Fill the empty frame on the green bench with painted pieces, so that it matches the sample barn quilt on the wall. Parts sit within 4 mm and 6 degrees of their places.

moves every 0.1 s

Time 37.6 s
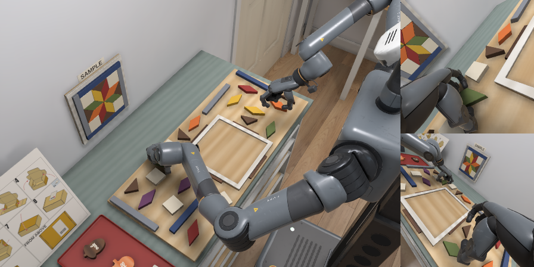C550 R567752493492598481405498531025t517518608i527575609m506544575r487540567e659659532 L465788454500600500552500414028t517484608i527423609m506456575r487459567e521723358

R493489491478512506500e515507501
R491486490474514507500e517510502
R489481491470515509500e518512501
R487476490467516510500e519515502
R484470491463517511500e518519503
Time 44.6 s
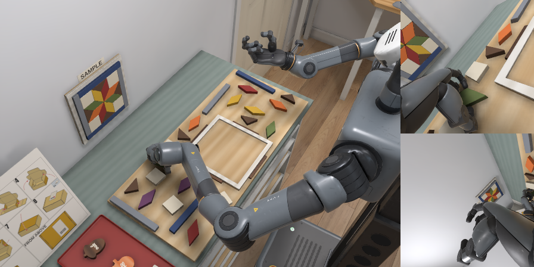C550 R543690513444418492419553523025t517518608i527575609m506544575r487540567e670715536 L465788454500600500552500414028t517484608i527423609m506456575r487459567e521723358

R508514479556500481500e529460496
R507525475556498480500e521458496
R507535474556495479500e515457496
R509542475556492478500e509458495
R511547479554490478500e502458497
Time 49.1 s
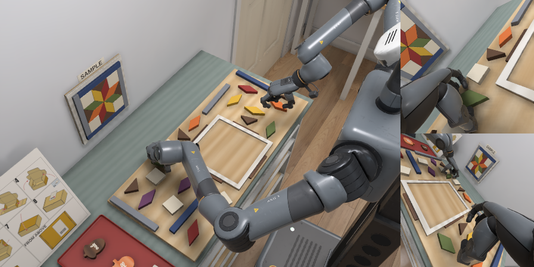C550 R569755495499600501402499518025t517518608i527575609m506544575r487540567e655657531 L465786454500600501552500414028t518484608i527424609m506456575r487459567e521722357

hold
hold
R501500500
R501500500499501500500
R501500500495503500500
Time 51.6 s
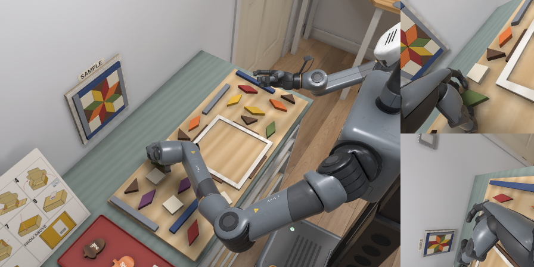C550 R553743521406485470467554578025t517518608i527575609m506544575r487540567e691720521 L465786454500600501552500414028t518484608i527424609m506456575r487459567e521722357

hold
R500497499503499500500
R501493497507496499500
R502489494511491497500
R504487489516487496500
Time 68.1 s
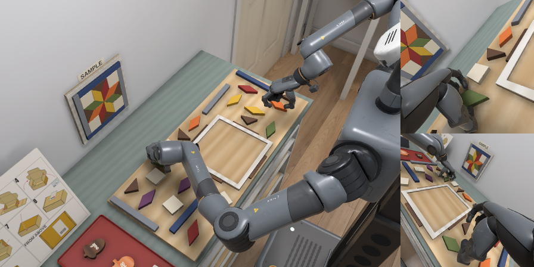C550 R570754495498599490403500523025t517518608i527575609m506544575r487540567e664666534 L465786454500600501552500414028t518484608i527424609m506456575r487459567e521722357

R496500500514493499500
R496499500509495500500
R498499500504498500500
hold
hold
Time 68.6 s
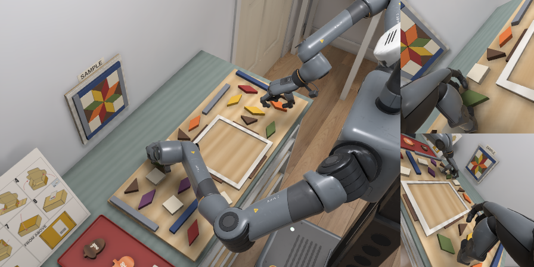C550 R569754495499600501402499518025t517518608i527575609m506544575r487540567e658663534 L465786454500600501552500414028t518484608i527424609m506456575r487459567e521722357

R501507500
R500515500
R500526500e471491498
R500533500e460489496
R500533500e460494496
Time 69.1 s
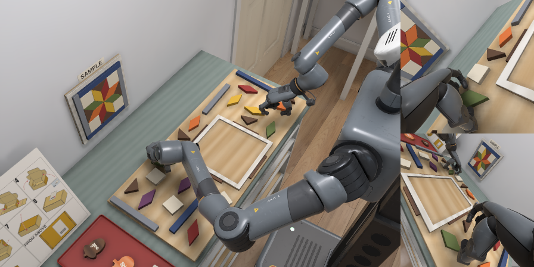C550 R569766495499600501402499518025t517518608i527575609m506544575r487540567e647660533 L465786454500600501552500414028t518484608i527424609m506456575r487459567e521722357

R500529500
R501519500
R501510499
R500504500
hold
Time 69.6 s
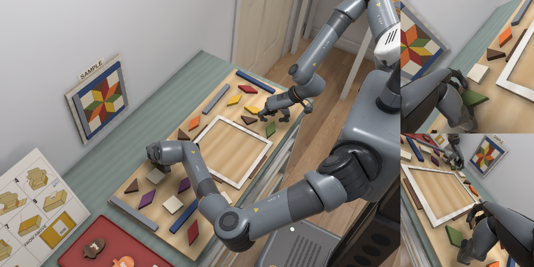C550 R569774495499600501402499518025t517518608i527575609m506544575r487540567e637662533 L465786454500600501552500414028t518484608i527424609m506456575r487459567e521722357

R500500500
hold
hold
R500493500
R500485500
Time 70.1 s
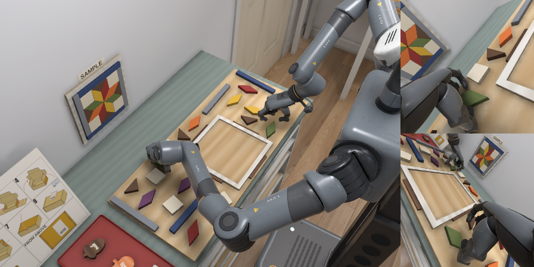C550 R568772495499600501402499518025t517518608i527575609m506544575r487540567e638661533 L465786455500600501552500414028t518484608i527424609m506456575r487459567e521722357

R501475500
R501468500
R500467501501500500500e530493497
R500472500e527499499
R500481500
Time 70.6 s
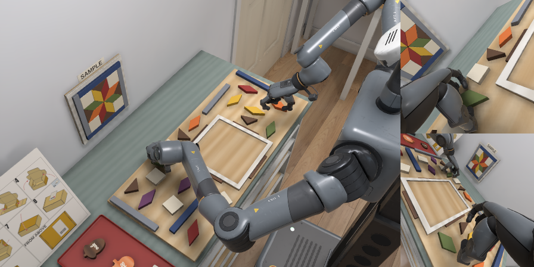C550 R569756495498600502402498518025t517518608i527575609m506544575r487540567e652657532 L465786454500600501551500414028t518484608i527424609m506456575r487459567e521722357

R499489500
hold
R500499500
hold
hold
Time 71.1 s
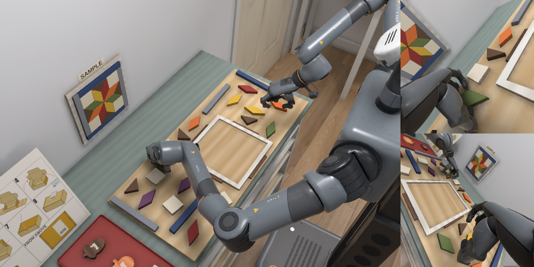C550 R569755495499600502402498518025t517518608i527575609m506544575r487540567e655657531 L465786454500600501552500414028t518484608i527424609m506456575r487459567e521722357

hold
R500500500499501500500
R499499499497502501500
R499499498494503501500e505501500
R499498497491505502500e507501500
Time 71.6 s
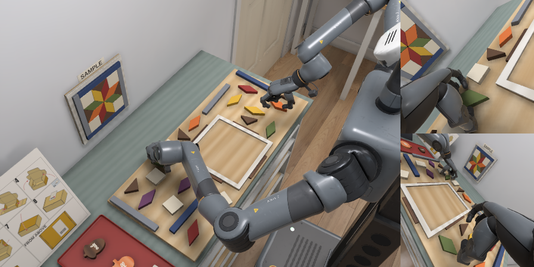C550 R568754495497600495402498522025t517518608i527575609m506544575r487540567e656658532 L465786454500600501552500414028t518484608i527424609m506456575r487459567e521722357

R498496496488507503500e509502500
R497494494484509504500e512503500
R495491493481511506500e514505500
R493488492477513507500e516508501
R490485491474514507500e516510502
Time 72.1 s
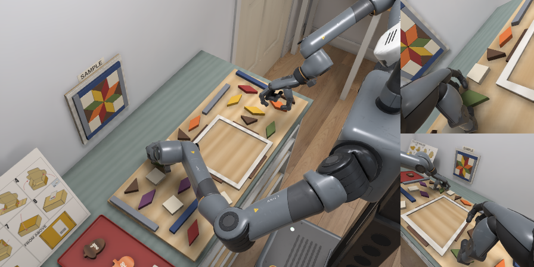C550 R565749490483592464409499541025t517518608i527575609m506544575r487540567e662660532 L465786454500600501552500414028t518484608i527424609m506456575r487459567e521722357

R488480491471515508500e517513502
R486475491467516510500e518515502
R484470492464516512500e517518503
R483465494460516513500
R483460497457516513500e515524504
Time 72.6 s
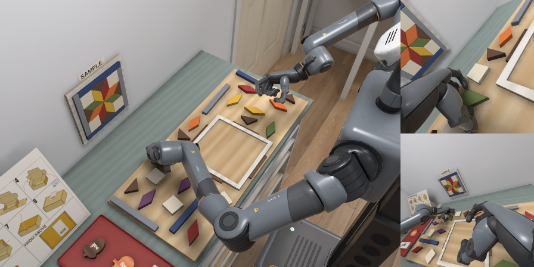C550 R556732485451546426423517561025t517518608i527575609m506544575r487540567e671668533 L465786454500600501552500414028t518484608i527424609m506456575r487459567e521722357

R483456502455516514500e512527505
R484454506453514515500e508530506
R486455514451514515500e504532506
R489457518449512515500e502533507
R491462522448511516500e496535509
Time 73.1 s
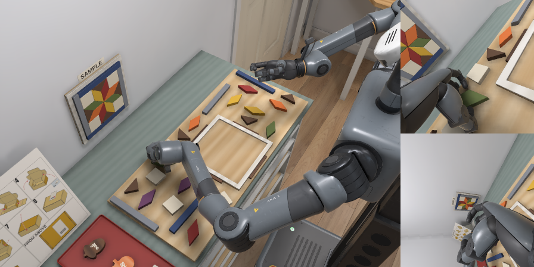C550 R548705491432462437428548549025t517518608i527575609m506544575r487540567e675683536 L465786455500600501552500414028t518484608i527424609m506456575r487459567e521722357

R493469525448509516500e489535509
R495478527448507514500e485532508
R496488527449506513500e483531508
R497497524451505512500e478530507
R497507520454505511500e472527507
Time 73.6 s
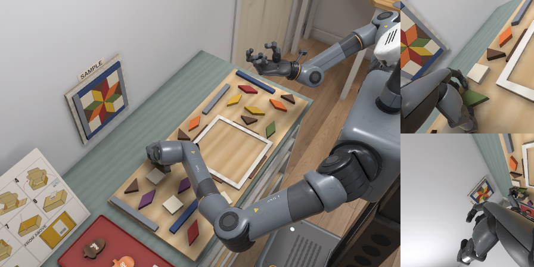C550 R546696507446416507417555506025t517518608i527575609m506544575r487540567e666700540 L465786454500600501552500414028t518484608i527424609m506456575r487459567e521722357

R497514515457504509500e470521506
R496521509460503507500e466518504
R497526504463503506500e466514504
R498529500467504505500e465512503
R499530496471504503500e465508502
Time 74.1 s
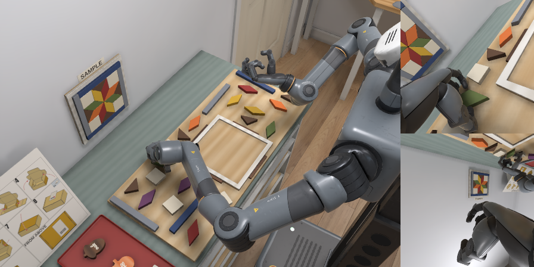C550 R545710512458435563410538479025t517518608i527575609m506544575r487540567e649709543 L465786454500600501552500414028t518484608i527424609m506456575r487459567e521722357

R501529493475504502500e465504501
R503527492479504501500e467500500
R504525492483504501500e469498499
R506523492486504501500e472498498
R507520493489504500500e474497497
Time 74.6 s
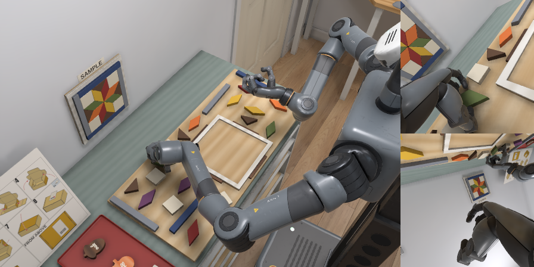C550 R547725508465458584407527475025t517518608i527575609m506544575r487540567e632709543 L465786454500600501552500414028t518484608i527424609m506456575r487459567e521722357

R507517494492504500500e477497497
R506513495494503500500e480495497
R506510497496503500500e483495497
R506508498497503500500e486496497
R505506499498502501500e489497497
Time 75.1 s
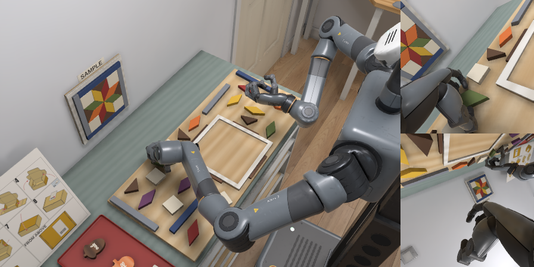C550 R551731506470465589406525477025t517518608i527575609m506544575r487540567e622707542 L465786454500600501552500414028t518484608i527424609m506456575r487459567e521722357

R503504499498501501500e493498498
R502502499499501500500e496500499
hold
hold
hold
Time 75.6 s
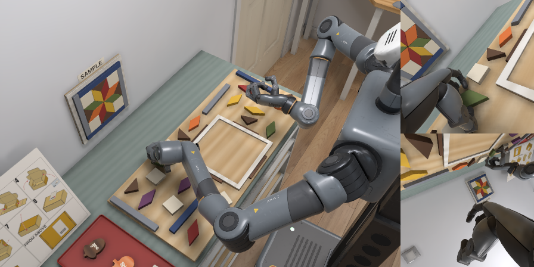C550 R551732506471466589405524478025t517518608i527575609m506544575r487540567e620706541 L465786454500600501552500414028t518484608i527424609m506456575r487459567e521722357

hold
R498501499499500499500
R495503496498501497500e498507498
R491505492497502494500e496514496
R487508488496502491500e494521493
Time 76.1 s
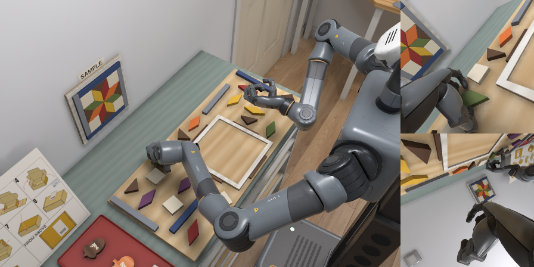C550 R549733505471470591406528479025t517518608i527575609m506544575r487540567e619709540 L465786455500600501552500414028t518484608i527424609m506456575r487459567e521722357

R484509485494502488500e494527490
R483510483491502485500e495531487
R482511482489501483500e496535484
R482513482487500482500e499538481
R482513484485499481500e501539478
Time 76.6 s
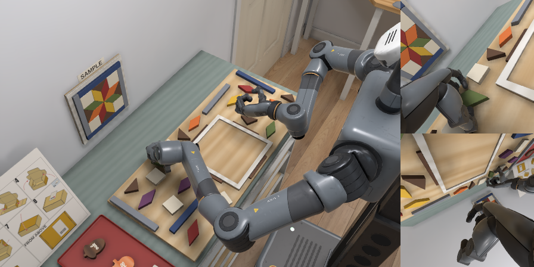C550 R539741495469499595418551474025t517518608i527575609m506544575r487540567e616727532 L465786454500600501552500414028t518484608i527424609m506456575r487459567e521722357

R484512487483497481500e504538476
R486512489482496483500e507536475
R488511492481495485500e508533474
R491511496482495487500e509529475
R493510499483495490500e510525477
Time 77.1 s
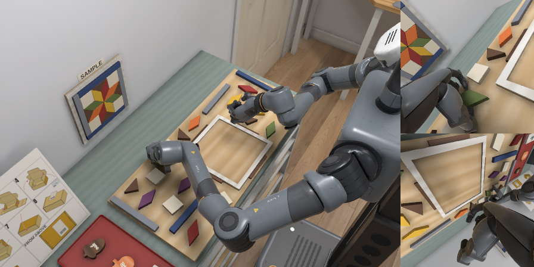C550 R532749491468540586438560449025t517518608i527575609m506544575r487540567e619745518 L465786454500600501552500414028t518484608i527424609m506456575r487459567e521722357

R495508500485496493500e509520480
R497507500488497495500e507515484
R498505501492498497500e505510489
Re503505494
R500501500499499499500
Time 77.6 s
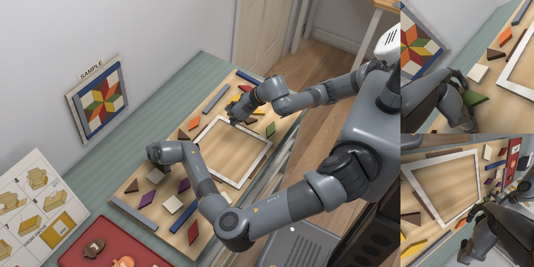C550 R530752491468555577444554437025t517518608i527575609m506544575r487540567e622752511 L465786454500600501552500414028t518484608i527424609m506456575r487459567e521722357

hold
hold
hold
R501500502500501501500
R502501506501502502500
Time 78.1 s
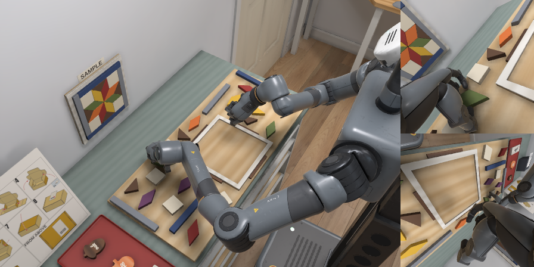C550 R531752491468556577444554437025t517518608i527575609m506544575r487540567e622752511 L465786454500600501552500414028t518484608i527424609m506456575r487459567e521722357

R503503513503503502500
R506505520505503503500e516502505
R509506527507505505500e524503505
R512506533509506506500e530502507
R516505539512506506500e535499509
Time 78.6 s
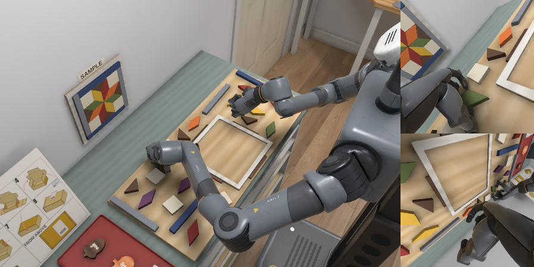C550 R535755505471543585435556449025t517518608i527575609m506544575r487540567e632753514 L465786454500600501552500414028t518484608i527424609m506456575r487459567e521722357

R521504543515505507500e542497509
R525500544518503507500e547494509
R529496543522501506500e551489509
R532492539526499505500e553484508
R534488531530495503500e555478507
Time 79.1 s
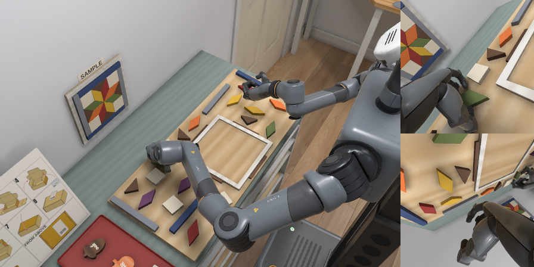C550 R550752528470504595427564474025t517518608i527575609m506544575r487540567e658748518 L465786455500600501552500414028t518484608i527424609m506456575r487459567e521722357

R533485521533490500500e555471506
R530479510537485497500e554463506
R522468502543479494500e549454508
R509455495550474490500e539449510
R496448488554472488500e527449511
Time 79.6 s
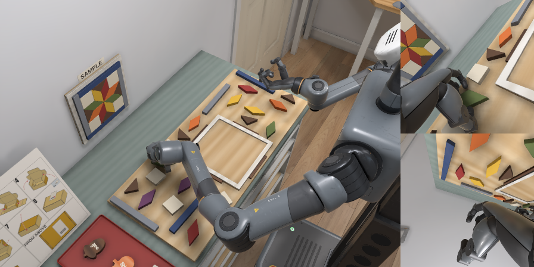C550 R560732529436447556440579507025t517518608i527575609m506544575r487540567e684727522 L465786455500600501551500414028t518484608i527424609m506456575r487459567e521722357

R490452479555473487500e517451511
R489463468556473485500e510452510
R490478458557472483500e505450511
R494493452557471482500e498451510
R498508451557470481500e495454509
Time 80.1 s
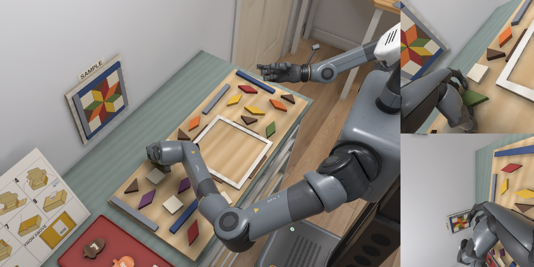C550 R555720506415465460447563556025t517518608i527575609m506544575r487540567e689700528 L465786454500600501552500414028t518484608i527424609m506456575r487459567e521722357

R503521454556470481500e490455507
R509530462555470481500e485458507 Le499500500
R513535470553470482500e481462506
R515535479550471483500e477464506
R516534487547473485500e474467506
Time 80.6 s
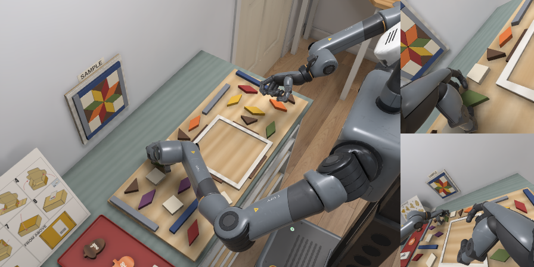C550 R562740489453552429427521565025t517518608i527575609m506544575r487540567e681679531 L465786454500600501552500414028t518484608i527424609m506456575r487459567e521722357

R515530494543474486500
R512523501540476488500
R510519505536478490500e474480503
R507514507532480492500e477486502
R505510507528482493500e478489502
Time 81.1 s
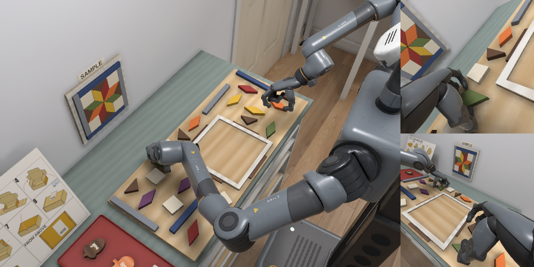C550 R569753491490595470407502537025t517518608i527575609m506544575r487540567e667667533 L465786454500600501552500414028t518484608i527424609m506456575r487459567e521722357

R502505507525485495500e481490502
R500503506520488497500e483493501
R499501504515490498500e486494500
R498500503511493498500e489496500
R499500502508496499500
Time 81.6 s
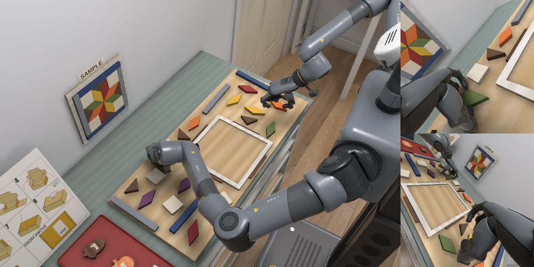C550 R569754495499600499402499519025t517518608i527575609m506544575r487540567e659663534 L465786454500600501552500414028t518484608i527424609m506456575r487459567e521722357

R500500501504498500500
R500499500
hold
hold
hold
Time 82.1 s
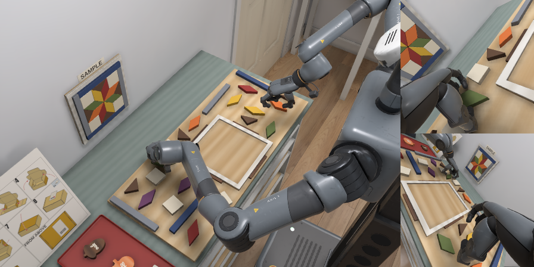C550 R569754495499600501402498518025t517518608i527575609m506544575r487540567e658663534 L465786454500600501552500414028t518484608i527424609m506456575r487459567e521722357

R500507500
R500515500e484493499
R500526500e470489498
R500533500e461489497
R501534500e461496497
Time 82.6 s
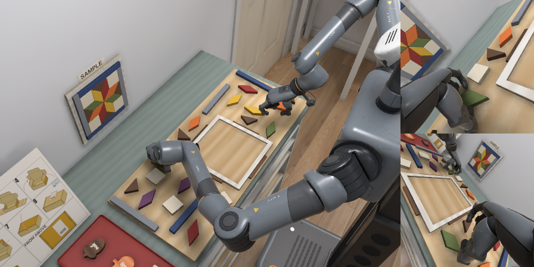C550 R569766495499600501402499518025t517518608i527575609m506544575r487540567e647660533 L465786454500600501552500414028t518484608i527424609m506456575r487459567e521722357

R500528500
R500519499
R501511499
hold
hold
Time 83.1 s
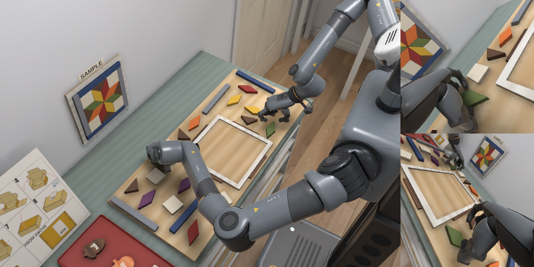C550 R569774495499600501402498518025t517518608i527575609m506544575r487540567e637662533 L465786454500600501552500414028t518484608i527424609m506456575r487459567e521722357

hold
hold
R500500500
hold
hold
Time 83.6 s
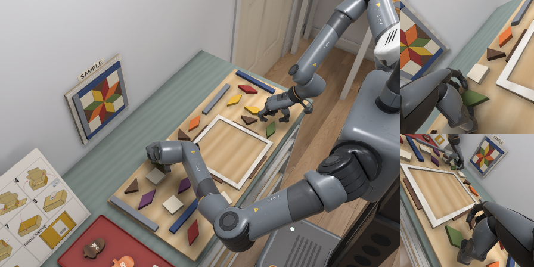C550 R569774495499600502402498518025t517518608i527575609m506544575r487540567e637662533 L465786455500600501552500414028t518484608i527424609m506456575r487459567e521722357

R500493500
R500485500
R500475501
R501469501
R500468500
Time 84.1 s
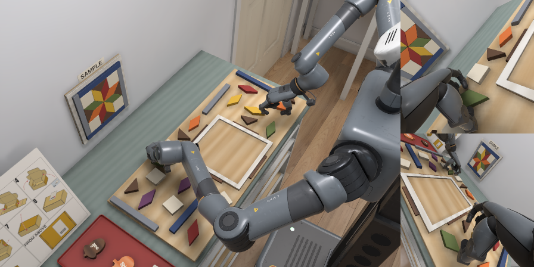C550 R569762496498600501402498518025t517518608i527575609m506544575r487540567e646657532 L465786454500600501552500414028t518484608i527424609m506456575r487459567e521722357

R500472500
R500481500e520502500
R500490500e512504501
R500496500
hold
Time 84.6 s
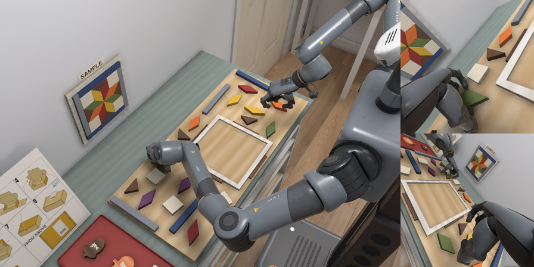C550 R569755495498600501402498518025t517518608i527575609m506544575r487540567e655657532 L465786455500600501552500414028t518484608i527424609m506456575r487459567e521722357

hold
hold
R500499500499501500500
R500499499496503500500
R499499498492506501500e505501500
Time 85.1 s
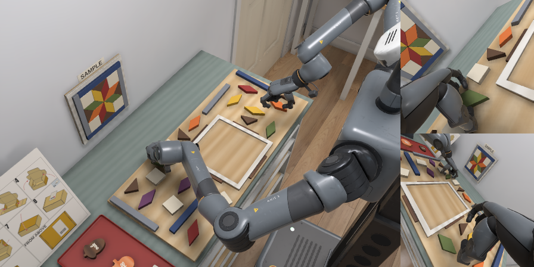C550 R569755495498600497402499521025t517518608i527575609m506544575r487540567e655658532 L465786454500600501552500414028t518484608i527424609m506456575r487459567e521722357

R499498498488508503500e508503499
R498496497484511504500e513504500
R496494495479514504500e515507501
R494491494474517505500e517509502
R491487494470519507500e519512502
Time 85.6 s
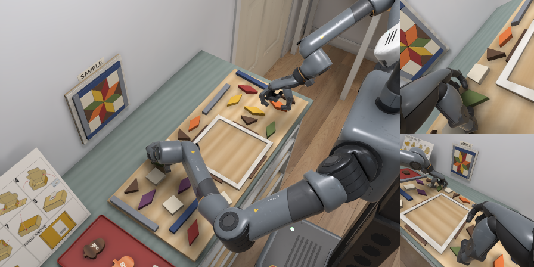C550 R566751491484591462411503545025t517518608i527575609m506544575r487540567e662660532 L465786454500600501552501414028t518484608i527424609m506456575r487459567e521722357

R488483494466521509500e520515502
R485478495462522510500e520519502
R483473498458523511500e520522503
R481468502455524512500e518526504
R481466506452524512500e516529505
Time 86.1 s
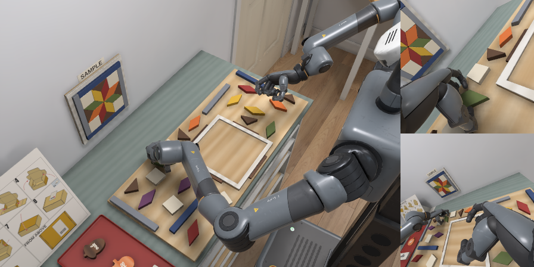C550 R556735489445538426432531566025t517518608i527575609m506544575r487540567e672670533 L465786455500600501552500414028t518484608i527424609m506456575r487459567e521722357

R481464510450522514500e512533506
R483466517448521514500e508536505
R485469521447520514500e505536506
R488475525447519513500e499536505
R490483527448517513500e496536506
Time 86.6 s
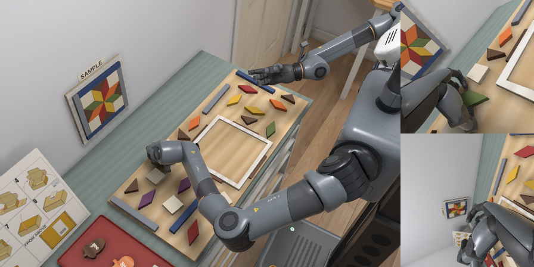C550 R547717499422462450440567543025t517518608i527575609m506544575r487540567e676688536 L465786455500600501552500414028t518484608i527424609m506456575r487459567e521722357

R493492526449515512500e493535505
R494500523452514511500e488534505
R495508520455512509500e483530504
R496514515458510508500e482526504
R497519510462509506500e481524503
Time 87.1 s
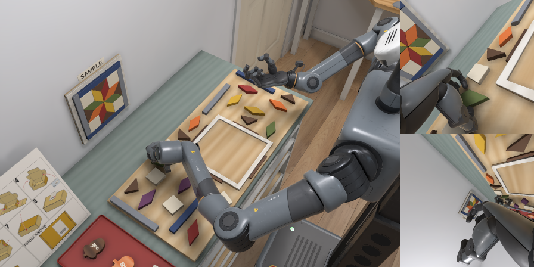C550 R544718514431432525429569491025t517518608i527575609m506544575r487540567e669705538 L465786454500600501552500414028t518484608i527424609m506456575r487459567e521722357

R497521506467508505500e480520503
R498522502471507504500e481518502
R499521499476506503500e482515501
R499519498480505502500e484511501
R500516497485504501500e486508501
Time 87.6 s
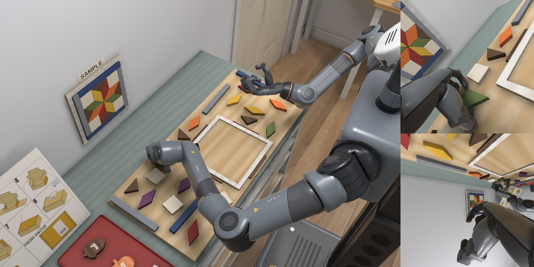C550 R544730515440448561422555470025t517518608i527575609m506544575r487540567e659714540 L465786454500600501552501414028t518484608i527424609m506456575r487459567e521722357

R500513497489503500500e489505501
R500509498492502500500e493504500
R500504499e497502500
hold
hold
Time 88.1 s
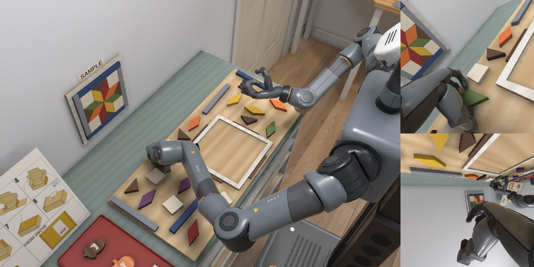C550 R544734515442453567421552467025t517518608i527575609m506544575r487540567e656716540 L465786454500600501552500414028t518484608i527424609m506456575r487459567e521722357

hold
hold
R500498500501500500500
R500496501503499500500
R501493502506499499500e507498499
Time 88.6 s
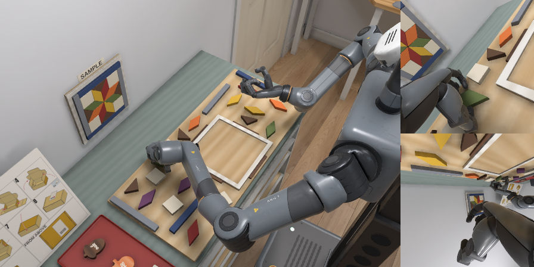C550 R544732515441452565421553468025t517518608i527575609m506544575r487540567e656715540 L465786454500600501552500414028t518484608i527424609m506456575r487459567e521722357

R501489503509498499500e511498498
R501486503513497499500e513496498
R501484503517496499500e516494498
R502482502520495498500e516489498
R503481500523495497500e518487498
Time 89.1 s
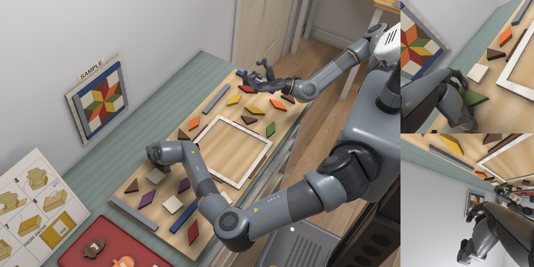C550 R544724516435438544425564480025t517518608i527575609m506544575r487540567e664712539 L465786454500600501552500414028t518484608i527424609m506456575r487459567e521722357

R503480498527494496500e519486497
R504482495531493495500e520484496
R504484491535492494500e519481496
R505487488538491492500e518479494
R505493484540490491500e516476495
